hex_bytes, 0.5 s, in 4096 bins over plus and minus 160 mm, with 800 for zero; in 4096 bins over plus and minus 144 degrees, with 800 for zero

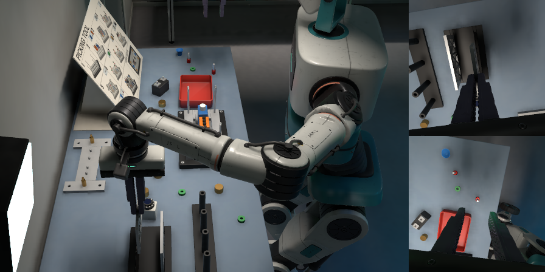R 42 750 1501, 0 100 0, 100 0 6, 42. L -136 832 718, -1 100 0, -100 -1 -6, 5. Base. Camera 981, 1 65 76, 100 -2 0

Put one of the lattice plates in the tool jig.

800800800800800800AB53746534FE800800800FFF800800800
